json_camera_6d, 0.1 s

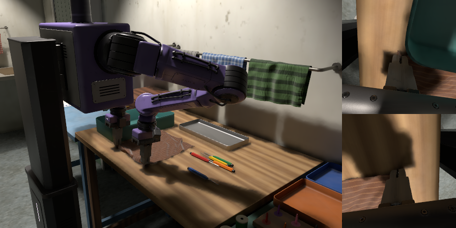R -96 172 1100, -7 96 26, -79 11 -61, 2. L -230 118 1266, -7 96 25, 79 -10 60, 2. Base. Camera 536, -1 -95 -32
{"right": {"position": [-0.096, 0.172, 1.100], "rotation": [0.613, 0.242, -0.752, -0.787, 0.108, -0.607], "gripper": 0.002}, "left": {"position": [-0.230, 0.118, 1.266], "rotation": [-0.604, -0.243, 0.759, 0.794, -0.102, 0.600], "gripper": 0.002}, "base": [0.000, 0.000, 0.000]}

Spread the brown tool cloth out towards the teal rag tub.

{"right": {"position": [-0.096, 0.172, 1.100], "rotation": [0.613, 0.241, -0.752, -0.787, 0.099, -0.609], "gripper": 0.012}, "left": {"position": [-0.231, 0.118, 1.265], "rotation": [-0.604, -0.250, 0.756, 0.793, -0.092, 0.603], "gripper": 0.012}, "base": [0.000, 0.000, 0.000]}
